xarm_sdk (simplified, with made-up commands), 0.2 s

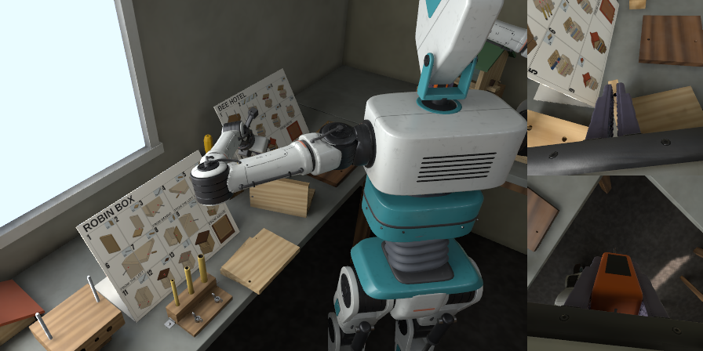R 438 -203 336, -1 0 -100, -23 -97 0, 42. L 420 391 169, 62 -34 -70, -48 -88 0, 6. Base. Camera -776 497 985, 79 -8 -61, -10 -99 -1
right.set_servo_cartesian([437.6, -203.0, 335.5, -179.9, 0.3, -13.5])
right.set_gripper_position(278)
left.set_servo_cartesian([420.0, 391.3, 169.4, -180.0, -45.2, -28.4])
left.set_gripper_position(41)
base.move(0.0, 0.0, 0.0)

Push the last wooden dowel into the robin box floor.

right.set_servo_cartesian([437.7, -202.6, 336.5, -179.9, 0.3, -13.5])
right.set_gripper_position(212)
left.set_servo_cartesian([419.1, 392.3, 160.4, -179.9, -44.9, -28.4])
left.set_gripper_position(0)
base.move(0.0, -0.1, 0.0)
